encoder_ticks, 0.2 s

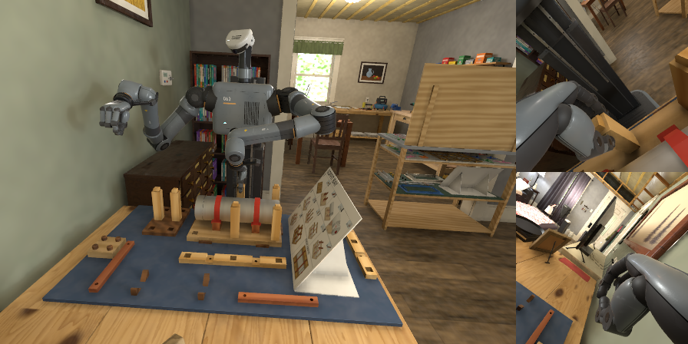R joints 4 40 18 134 40 -76 14, 538 -361 1125, 42 4 -91, 90 8 42, 0, tips 16 40 107, 24 51 108, 6 44 69, -13 41 61. L joints 72 44 -86 119 111 -78 -96, 314 32 873, 0 0 -100, 100 2 0, 26, tips 17 -25 123, 25 -68 125, 6 -68 125, -14 -62 121. Torso joints 682. Base. Camera 1332 159 1322, -94 -5 -34, -7 100 5
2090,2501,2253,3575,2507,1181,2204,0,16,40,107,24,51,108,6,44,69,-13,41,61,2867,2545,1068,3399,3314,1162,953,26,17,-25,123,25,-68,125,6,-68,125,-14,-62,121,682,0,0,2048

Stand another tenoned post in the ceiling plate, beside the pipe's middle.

2091,2502,2252,3574,2507,1181,2204,0,17,41,107,24,49,107,6,43,69,-13,41,61,2866,2543,1066,3398,3312,1162,951,11,19,-39,119,25,-59,123,6,-62,123,-13,-62,121,682,0,0,2048
